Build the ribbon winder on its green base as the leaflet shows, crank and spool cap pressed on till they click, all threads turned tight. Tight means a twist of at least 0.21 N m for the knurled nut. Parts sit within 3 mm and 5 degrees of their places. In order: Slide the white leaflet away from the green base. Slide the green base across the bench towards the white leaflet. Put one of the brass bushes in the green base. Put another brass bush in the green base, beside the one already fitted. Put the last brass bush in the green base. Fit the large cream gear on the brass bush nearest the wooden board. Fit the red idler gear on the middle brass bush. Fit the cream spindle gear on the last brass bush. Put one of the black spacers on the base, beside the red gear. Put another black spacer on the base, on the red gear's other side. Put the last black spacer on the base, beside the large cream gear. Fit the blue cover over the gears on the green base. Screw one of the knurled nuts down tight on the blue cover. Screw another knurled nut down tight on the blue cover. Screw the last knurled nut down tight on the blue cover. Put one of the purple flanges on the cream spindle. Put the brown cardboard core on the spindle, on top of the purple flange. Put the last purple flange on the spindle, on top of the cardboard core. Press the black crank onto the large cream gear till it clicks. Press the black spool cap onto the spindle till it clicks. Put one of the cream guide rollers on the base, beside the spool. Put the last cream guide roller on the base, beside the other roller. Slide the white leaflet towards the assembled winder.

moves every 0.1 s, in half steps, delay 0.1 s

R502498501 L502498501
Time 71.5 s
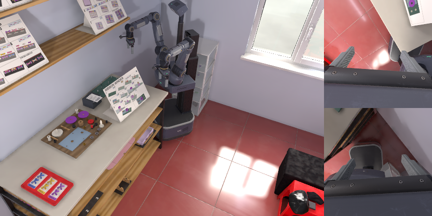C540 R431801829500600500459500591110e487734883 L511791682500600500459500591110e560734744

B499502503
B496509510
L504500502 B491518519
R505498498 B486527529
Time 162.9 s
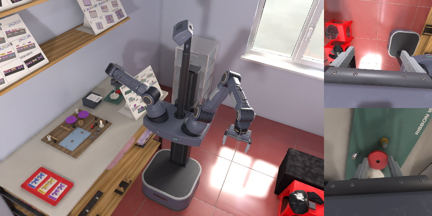C540 R412850724500600500600500503044e418751657 L606757484500600500411500545110e605700562

hold
hold
R500502500
R500506500500500500512
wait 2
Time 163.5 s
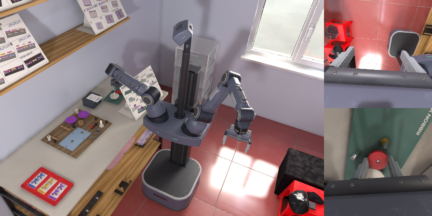C540 R412851724500600500600500503044e418752657 L606757484500600500411500545110e605700562

hold
hold
hold
R502500500
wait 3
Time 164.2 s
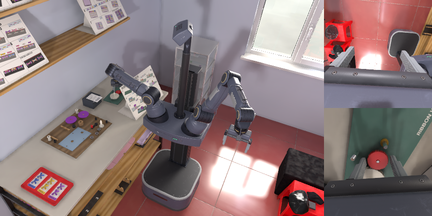C540 R412851724500600500600500503056e418752657 L606757484500600500411500545110e605700562

R500476500
R500450496
R499426484
R497418464500498500472
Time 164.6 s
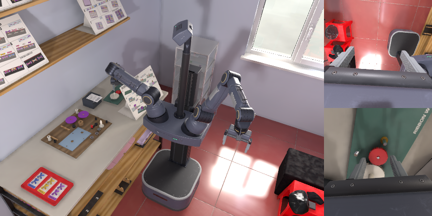C540 R412842723500600500600500503056e419746654 L606757484500600500411500545110e605700562

R489442435500490500500
R485476409500482500500
R483496393498480500500e506454427
R483498393498480500500
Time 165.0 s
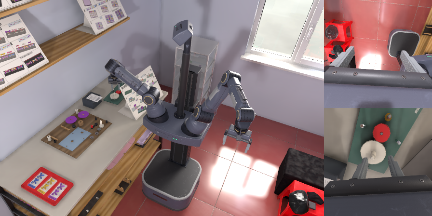C540 R409834705500600500599500513032e421733641 L606758484500600500411500545110e605700562

R481500389500482500500
R481500389500482500500
R483498391500482498500
R483498393500482498500
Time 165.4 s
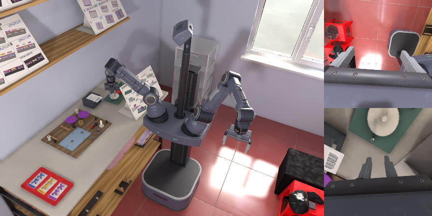C540 R404834679500600501596500528028e426724627 L606758484500600500411500545110e605700562

R481500393498482500500
R481500391498482500500
R481500389500482500500
R483498391500482500500e524482446
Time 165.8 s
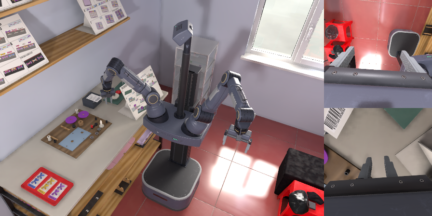C540 R400835656500600501591500541028e432718616 L606758484500600500411500545110e605700562

R483498393500482500500
R483500393498482500500
R481500391498482500500
R484500397500482500500
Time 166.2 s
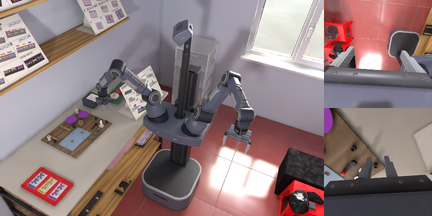C540 R397835636500600500586500551028e436715606 L606758484500600500411500545110e605700562

R484500405500484500500
R488500423500486500500
R489498443498490500500
R493498462498494500500
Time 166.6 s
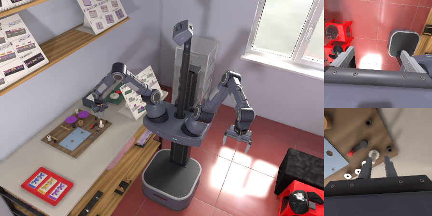C540 R394835618500600501580500560028e439716597 L606758484500600500411500545110e605700562

R499498482
hold
hold
hold
hold
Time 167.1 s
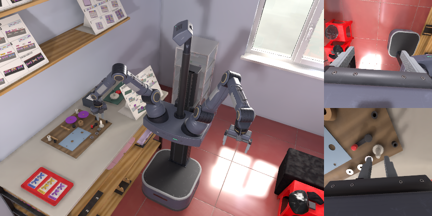C540 R393834616500600500580500561028e440716596 L606758484500600500411500545110e605700562

R500500502
R500500504
hold
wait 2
R502514502
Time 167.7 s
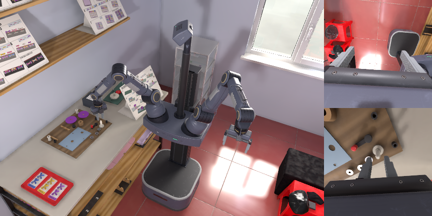C540 R393835616500600500580500561028e439716596 L606758484500600500411500545110e605700562

R502532502
R502542500
R500544500
R502540502
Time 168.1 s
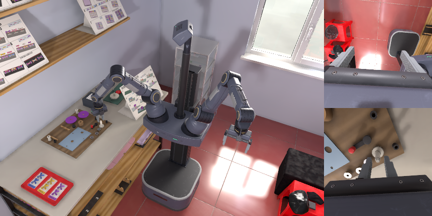C540 R393843616500600500580500561028e434721596 L606758484500600500411500545110e605700562

R502532502
R502518502
R500506500
hold
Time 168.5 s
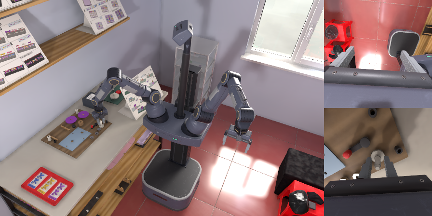C540 R393847616500600500580500561028e431723596 L606758484500600500411500545110e605700562

R500498502500500500479
hold
hold
hold
hold
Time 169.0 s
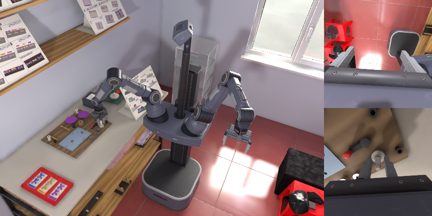C540 R393847616500600500580500561013e431723596 L606758484500600500411500545110e605700562

hold
hold
hold
R502476502
R503452508500498500500e528474500
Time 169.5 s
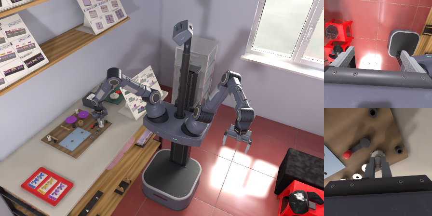C540 R393846616500600500580500561013e432722596 L606758484500600500411500545110e605700562

R503442534500494500500
R501446568500492500500
R502460594500490500500
R500474606500488500500
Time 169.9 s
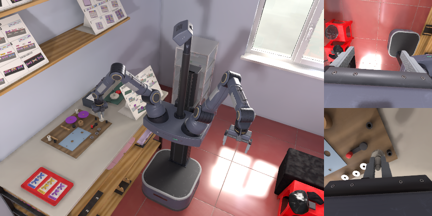C540 R394835628500600500576500565013e436716603 L606758484500600500411500545110e605700562

R501484608500486500500
R501484608500486500500
R503484608500486500500
R503484610500486500500
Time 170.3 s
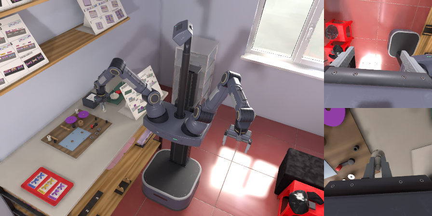C540 R394831654500600500568500573013e433716616 L606758484500600500411500545110e605700562

R505484612502486500500
R509486608502486500500
R515490607500486500500
R519494609500486500500e478528548
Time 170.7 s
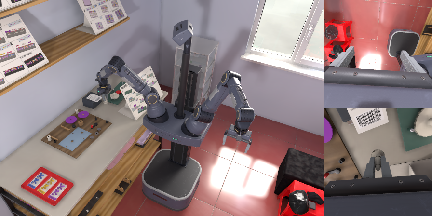C540 R395829674500600500561500579013e430719626 L606758484500600500411500545110e605700562

R525496610500488500500
R529498606500488500500
R535502608502486502500
R539504605502486502500
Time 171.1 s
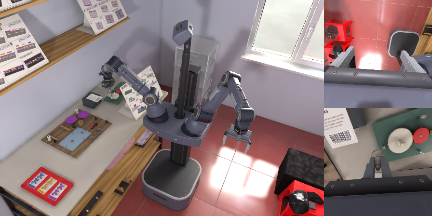C540 R401829697500600500553500585013e426726638 L606757484500600500411500545110e605700562

R542504601500488500500
R542506603500488500500
R540508599500486500500
R540506595502486500500
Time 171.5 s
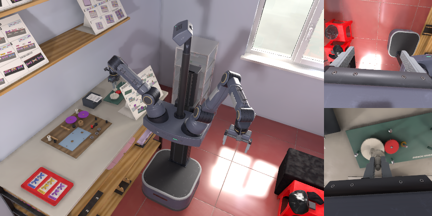C540 R409831719500600500544500590013e425734652 L606757484500600500411500545110e605700562

R537506585502488500500
R530510568500492502500
R519518543500496502500
R510524519
